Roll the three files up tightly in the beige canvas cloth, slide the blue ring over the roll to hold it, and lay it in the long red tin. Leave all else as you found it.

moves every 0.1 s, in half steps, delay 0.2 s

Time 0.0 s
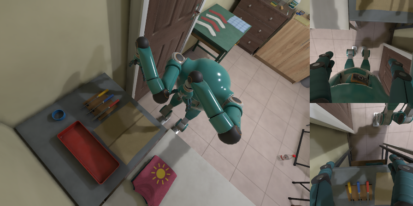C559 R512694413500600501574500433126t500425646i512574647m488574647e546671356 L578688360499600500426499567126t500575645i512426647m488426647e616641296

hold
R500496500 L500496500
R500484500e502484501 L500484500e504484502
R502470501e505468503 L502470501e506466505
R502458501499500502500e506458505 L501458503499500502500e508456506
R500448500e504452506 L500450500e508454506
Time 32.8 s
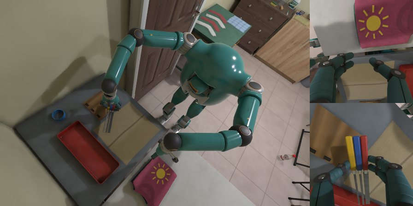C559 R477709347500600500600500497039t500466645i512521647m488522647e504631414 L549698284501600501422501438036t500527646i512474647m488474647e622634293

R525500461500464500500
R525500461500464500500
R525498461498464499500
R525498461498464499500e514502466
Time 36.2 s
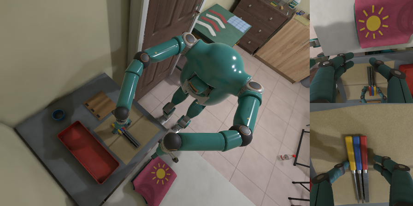C559 R494722322500600500571500570058t500462646i512537647m488537647e514644391 L548698284501600501422501438036t500527646i512474647m488474647e622634293

R530474557501508498500t500502500m500497500e470454559 L488512516
R539490572501512498500t500503499i500497499m500497499e470456569 L476522530
R537498569501512498500t500513497i500490498m500490498 L472528537
R528498549501508498500t500503500i500498500m500497500 L468528539
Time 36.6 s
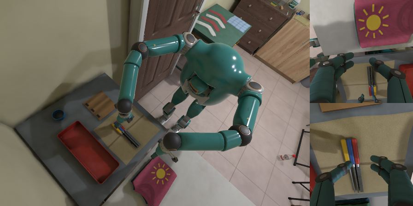C559 R499713331500600500575500567044t500469645i512529646m488530647e507633404 L547700287501600501422501438036t500527646i512474647m488474647e620635294

R517502525t500506499i500496499m500495499 L468532539
R505500508t500496502i500502501m500502501 L468530539
Rt500497501 L468530539
L470530540
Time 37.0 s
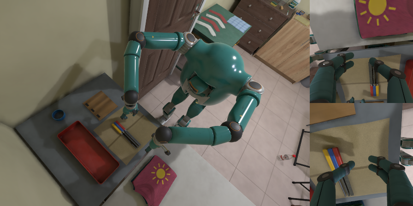C559 R504713340500600500578500563030t500476644i512524645m488524646e505630410 L540706295501600501422501438036t500527646i512474647m488474647e613639300

L472526537
L475524532
L485514519
hold
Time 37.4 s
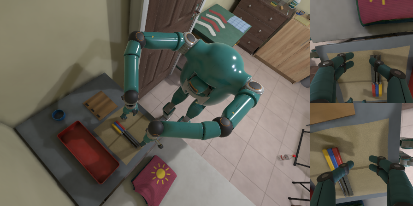C559 R504713340501600500578499563035t500473645i512525646m488526646e505631410 L533712303501600501422501438036t500527646i512474647m488474647e606643306

hold
hold
hold
B505496502
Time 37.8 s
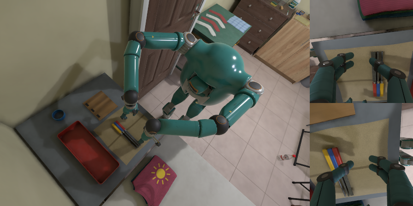C559 R504713340501600500578499563035t500473645i512525646m488526646e505631410 L532713305501600501422501438036t500527646i512474647m488474647e606643307

B513490506
B522483511
B529477515
B535472517
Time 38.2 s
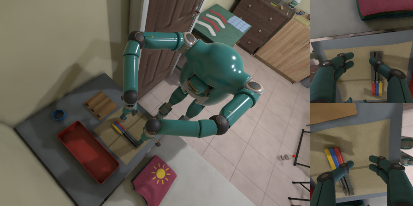C559 R501713338500600500577500564035t500473645i512525646m488526646e499631407 L530713303500600501423501437036t500527646i512474647m488474647e601643305

B539469519
B541468520
B540469520
B537471518
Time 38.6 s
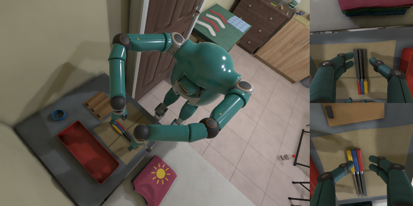C559 R485713327501600500573499568035t500473645i512525646m488526646e478631395 L515713294500600501426501433036t500527646i512474647m488474647e587643300

B532474516
B526479513
B518486509
B509493504
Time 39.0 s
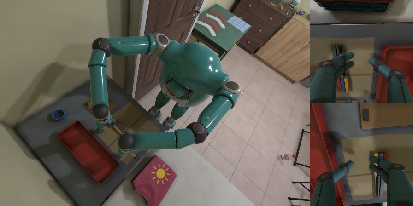C559 R469714315501600501570499572035t500473645i512525646m488526646e461631384 L502713284501600501430501429036t500527646i512474647m488474647e574643294

hold
hold
hold
hold
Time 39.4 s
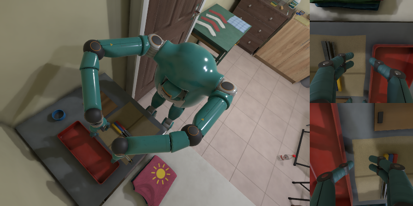C559 R466713312501600501569499573035t500473645i512525646m488526646e458631383 L499713282501600501431501428036t500527646i512474647m488474647e572643293

R498502499
hold
hold
R503516500 L509514505
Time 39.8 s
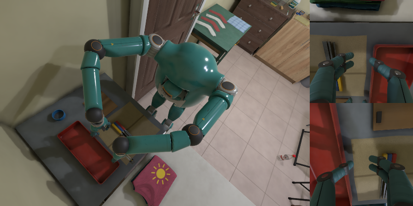C559 R466713313501600501569499573035t500473645i512525646m488526646e458631383 L499713282501600501431501428036t500527646i512474647m488474647e572643293

R506532500 L516532509
R508538499 L519538511500498500500
R507532498 L517534511
R504526501 L512528507
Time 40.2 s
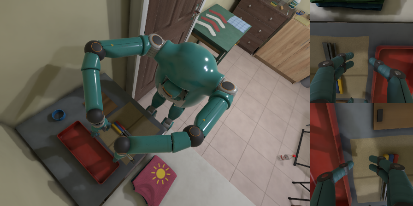C559 R467718313501600501569499573035t500473645i512525646m488526646e459634381 L501718283500600501431501428036t500527646i512474647m488474647e575645291

R502522501 L506524502
R500518500 L502520501
R500516500 L500518500
R500510500 L500510500
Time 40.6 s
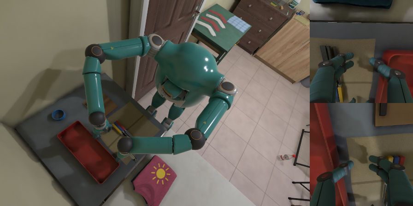C559 R468723312501600501569499573035t500473645i512525646m488526646e459637380 L504724284500600501431501427036t500527646i512474647m488474647e576648290

hold
hold
hold
Rt500499501 L498504499
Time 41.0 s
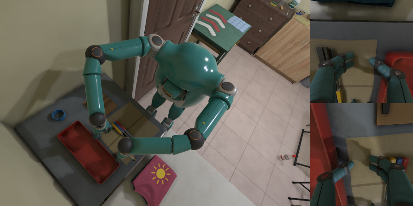C559 R468725312500600500569500572035t500474645i512525646m488526646e459637380 L504725284500600501431501427036t500527646i512474647m488474647e576649290

L498506499
Rt500498501 L500504500
hold
L500504500
hold
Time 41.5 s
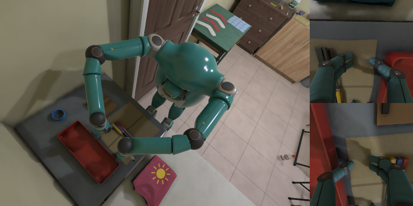C559 R468724312500600500569500572035t500474645i512525646m488526646e459637380 L503726284500600501431501427035t500527645i512474647m488474647e576649290

Rt500503500i500497500m500496500 Lt500496500i500505500m500505500
R503504503t500504500i500496500m500495500 L502502501t500495500i500506500m500506500
R505502504t500505500i500496500 L505502504
R506502505t500504500i500496500m500495500 L506502505t500495500i500506500m500506500
R505502507t500504500i500496500m500495500 L506502505t500495500i500506500m500506500
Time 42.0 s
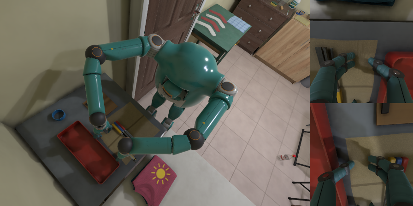C559 R468724313500600500569500572028t500476645i512522646m488522646e459637381 L504726285500600501431501427027t500523645i512479647m488479647e576649290

R505502507t500504500i500496500m500495500 L505502504t500495500i500506500m500506500
R505502507t500504500i500496500m500495500 L505502504t500495500i500506499m500506499
R503502505t500504500i500496500m500495500 L506502505t500495500i500506499m500506499
R505502504t500504500i500496500m500495500 L506502505t500496500i500506500m500506500
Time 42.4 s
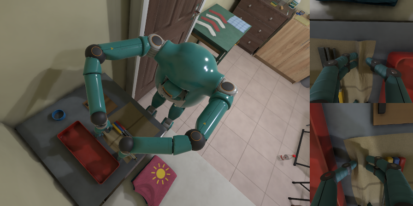C559 R469724314500600500569500573020t500480645i512518646m488517646e458637381 L505726286500600501431501427016t500518645i512485647m488485647e577649289

R506502505t500504500i500496500m500495500 L505502504t500496500
R505502507t500504500i500496500m500495500e500494500 L505502504t500496500i500505500m500505500
R503502505t500504500i500496500m500495500e500494500 L505502504t500496500i500505500m500505500
R505502504t500504500i500496500m500495500e500498500 L505502504t500496500i500505500m500505500
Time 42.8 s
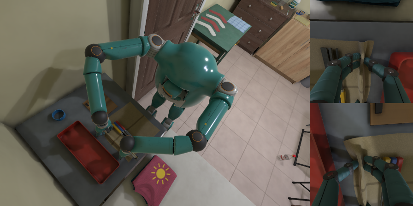C559 R470725315500600500569500573009t500486645i512513646m488510647e458636382 L506726287500600501431501427004t500512645i512492647m488491647e578648288

R505502504i500496500m500495500 L503502503t500496500i500505500m500505500
Rt500504501i500496500m500495500 L502502501t500496501i500505500m500505500
Ri500496501m500495500 Lt500495500
Rt500505500i500496500m500494499 Lt500496498i500504498m500504498
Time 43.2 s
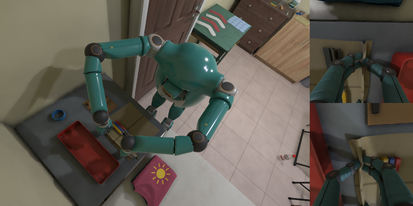C559 R471724315500600500569500573001t500489645i512509646m488506647e458635382 L506726288500600501431501427000t500510646i512496647m488496647e579648288

Rt500500499i500495500 Lt500488494i500511495m500510495
Ri500494500m500497499 Lt500483491i500515493m500515493
Ri500494500m500498499 Lt500481491i500516493m500516493
R499504502t500509497i500496497m500493497
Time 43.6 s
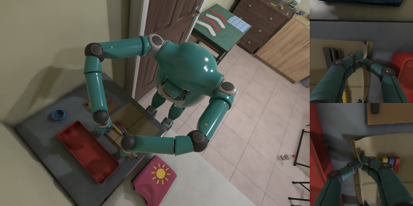C559 R471724315500600500569500573000t500489646i512505647m488504648e458635382 L506726288500600501431501427000t500509646i512496647m488496647e579648288

Rt500515494i500493495m500489495
Rt500520491i500490493m500486493
Rt500518492i500490495
L500504500498500499500
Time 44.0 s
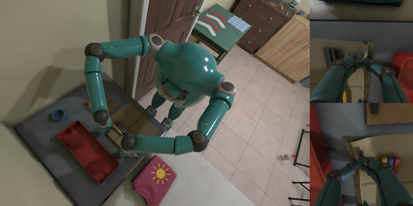C559 R471724316500600500569499573000t500491645i512503646m488503647e458635382 L507726288500600501431501427000t500509646i512497648m488497648e579648288

hold
R499492502 L501496498i500515492
R502480504 L503486500
R505470507 L503476503
R508468512 L508472506
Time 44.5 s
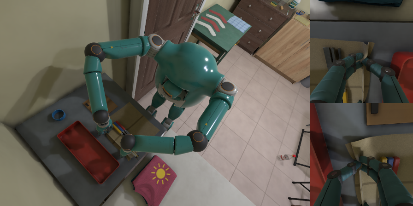C559 R472723316501600500569499573000t500491646i512503646m488503647e458634383 L507725288501600501431501427000t500509646i512497648m488497648e579647288

R514468517497500503500 L514472512497500503500
R520468522494500508500 L517470517494500508500
R527472530488500511500e494462532 L522472521488500511500
R531478534486500514500 L528478526484500513500
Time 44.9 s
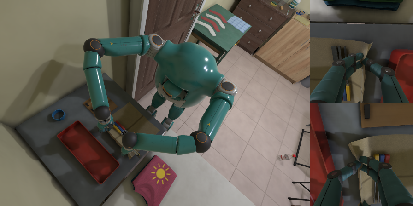C559 R474716319499600499569502573000t500491646i512503646m488503647e456629387 L509719290499600499431498427000t500509646i512497648m488497648e583642285

R533490535484500516500 L529488527483500514500
R531502534484500516500 L529500527483498517500
R527512533484500516500 L526510525483498517500
R524520528484500516500 L522516521484500516500
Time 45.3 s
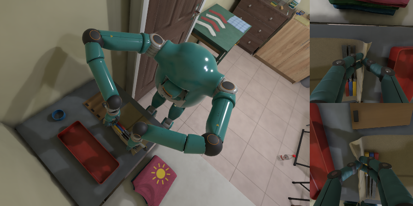C559 R481712325488598487567518572000t500491646i512503646m488503647e455623393 L514715296488598487432483429000t500509646i512497648m488497648e590636281

R519524524484500516500 L518520515483500514500
R516526519486500514500 L515522513483500514500
R511526512489500509500 L511520509488500511500
R506524508493500505500 L508518506495500506500t500482491
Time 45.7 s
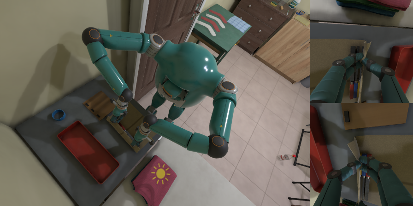C559 R485716330476594475564535569000t500491646i512503646m488503647e455626393 L518718300477594475435466432000t500509646i512497648m488497648e592636280

R503514505t500511494i500495497m500492496 L505512504t500487493i500509494m500509494
R503506505t500501497i500505499m500504498 L506506502t500499497i500497497m500497497
R502502504t500492500i500513501m500513500 L506502502t500508499i500488499m500488499
R503502505t500490500i500514501m500514500 L506502502t500510500i500486500m500486500
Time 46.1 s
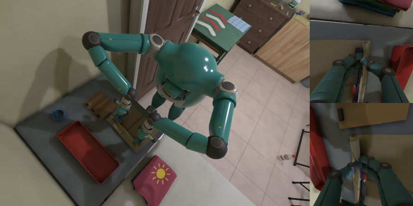C559 R487720332473592471563540567000t500491645i512503646m488503647e455628392 L519721302473592471437460433000t500509646i512496647m488497647e593638280

R503502505t500491501m500511501 L505500504t500510501i500488501m500488501
R505500504t500496500i500504500 L503498505t500504501i500495501m500494501
R506492508507500495500t500499500m500501500 L505490509505500494500m500499500e499486502
R509482511512500489500 L508482512512500489500e500478503
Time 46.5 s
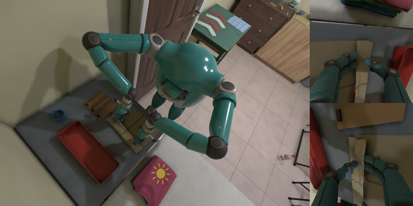C559 R487720333473592471563540567016t500482645i512516646m488516646e454629392 L521721302473592471437461433016t500517645i512484646m488484646e593638280

R514476514516500484500 L514476514516500484500
R522476521521500481500t500496500i500504500m500504500 L522478521521500481500t500503500i500497500m500497500
R533484535521500481500t500492500i500509500m500509500 L533486535521500481500t500509500i500491500m500491500
R547496547518500481500e502488504 L545500549518500481500t500508500
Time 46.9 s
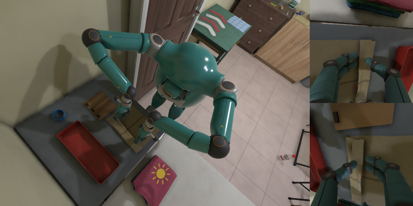C559 R490716336481596480566527570019t500481645i512517646m488517646e455624394 L523717305481596480434473430019t500519646i512483647m488483647e594633280

R556508560517500483500 L555510559517500483500
R561514564517500486500 L559516563517500483500
R551514554516500487500 L551518554514500486500
R537510539512500489500 L537514539511500491500
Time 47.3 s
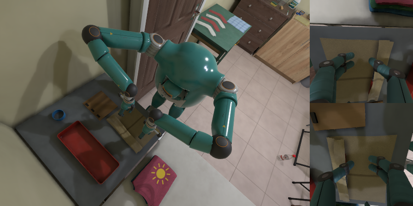C559 R501716348495600494568508573035t500474645i512525646m488525646e455623394 L534717317494600494431492428035t500527646i512474647m488475647e595635279

R520506522 L522506521507500495500e501500498
R508502509
L500500500
hold
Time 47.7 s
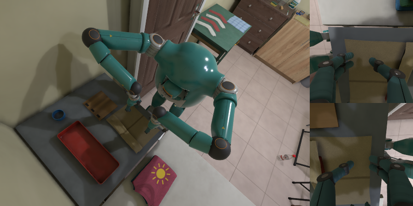C559 R509719355501600500568499573035t500473645i512526646m488526646e455625394 L541720324500600501431501427036t500527646i512474647m488474647e595636279

R498502499
R498510499 L506508508
R498518499 L512514513
R500520500 L512518513
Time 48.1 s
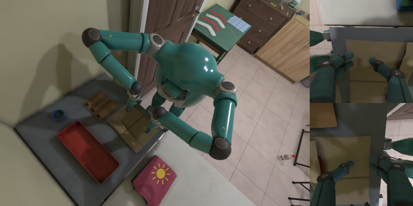C559 R508719355501600500568499573035t500473645i512526646m488526646e455626394 L541720324500600501431501427036t500527646i512474647m488474647e595636279

R500514500 L508516509
R500512500 L505514504
R500512500e504504493 L502514501
R500512500e502502494 L500514500
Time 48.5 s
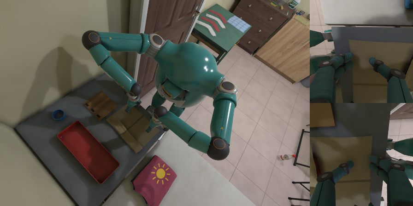C559 R508722355500600501568499573035t500473645i512526646m488526646e454628393 L543723327500600501431501428036t500527646i512474647m488474647e595638279

R498512499 L500514500
R500508500
Rt500503500i500497500m500497500 L500504500t500496500i500504500m500504500
R498500499t500504500i500495500m500496500 L498504499t500495500i500505500m500505500
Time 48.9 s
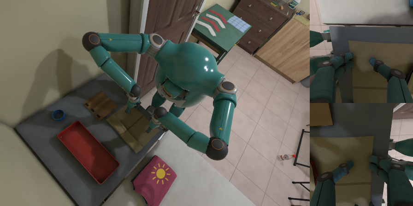C559 R508725355500600501568499573035t500473645i512526646m488526646e455629391 L544726327500600501431501428036t500527646i512474647m488474647e595640279

R497500495t500504500m500496500 L495504496t500495500i500505500
R495500493t500504500i500495500m500496500 L495504496t500495500i500505500m500505500
R495498493t500504500i500495500m500496500 L497504495t500495500i500505500m500505500
R495498496t500504500i500495500m500496500 L497504495t500495500i500505500m500505500
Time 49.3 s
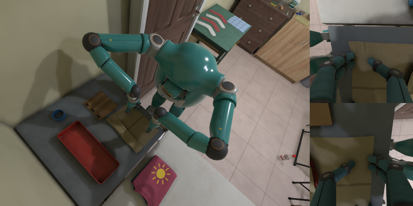C559 R508725354500600500568499573028t500477645i512521646m488522646e455629391 L543726326500600501431501427027t500522645i512478647m488478646e594640279

R495500496t500504500i500495500m500496500 L495504496t500495500i500505500m500505500
R495500496t500504500i500495500m500496500 L495504496t500496500i500505500m500505500
R495500496t500504500i500495500m500496500 L497504495t500496500i500505500m500504500
R495500493t500504500i500495500m500496500 L497504495t500496500i500505500m500504500
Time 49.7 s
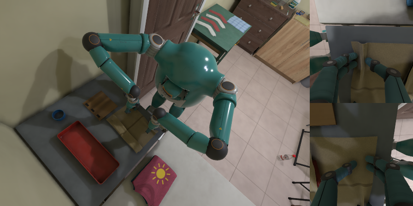C559 R507725353500600500568499573017t500482645i512516646m488518646e455629392 L542726326500600501431501427015t500516645i512484647m488484646e594640279

R495500493t500504500i500495500m500496500 L497504495t500496500i500505500m500504500
R497500495t500504500i500495500m500496500 L497504495t500496500i500505500m500504500
R495500496t500504500i500495500m500496500 L497502495t500496500i500504500m500504500
R495500496t500504500i500495500m500495500 L495502496t500496500i500504500m500504500
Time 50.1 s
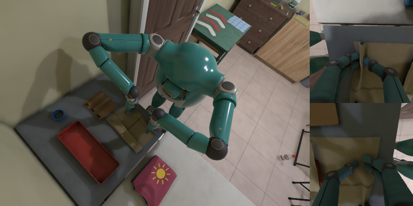C559 R506725352500600501568499573007t500487645i512510647m488513646e455629392 L541726324500600501431501427005t500511645i512490646m488489646e594640279

Rt500504500i500495500m500495500 Lt500496500i500504500m500504500
Rt500504500i500495500m500495500 Lt500496500i500505500m500504500
Rt500504500i500495500m500495500 L500504497t500496500i500505500m500504500
Rt500504500m500495500 Lt500497500i500501500m500505500
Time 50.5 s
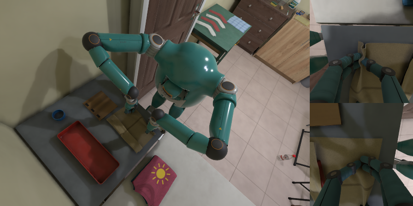C559 R505725352500600500568499573000t500491645i512505647m488509647e455629392 L541726324500600501431501428000t500508645i512493647m488492646e594640279

Rt500505500m500495500 Lt500500499m500505500
Rt500505500m500495500 Lt500498499i500502499m500504499
Rt500506497i500493497m500495498 Lt500492496i500507497m500505497
Rt500513493i500488494m500490495 Lt500486493i500511495m500509495
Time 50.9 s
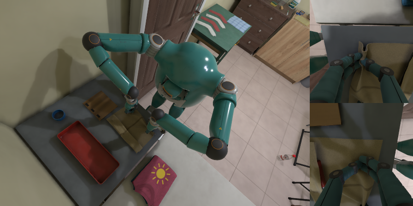C559 R505725352500600500568499573000t500494646i512503648m488504647e455629392 L541726324500600501431501428000t500508646i512494647m488495647e594640279

Rt500518490i500484492m500486492 Lt500482491i500514494m500513494
Lm500513494
Ri500486493
Rm500488494 Li500513494
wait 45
R500496500t500515492i500487493
R503492503t500507495i500495496m500495497
R505490504t500491499i500511499m500511500
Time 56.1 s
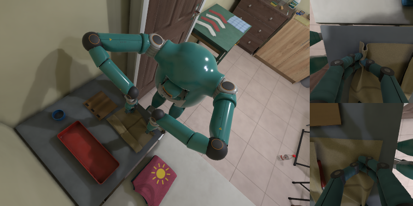C559 R505725352500600500568499573000t500497645i512501647m488501646e455629392 L540726324500600501431501428000t500507645i512495647m488495647e594640279

R505490507t500480501i500518500m500516500
R505494507t500478501i500523500m500522500
R506498505t500484501i500517501m500517501
R506500505t500492500
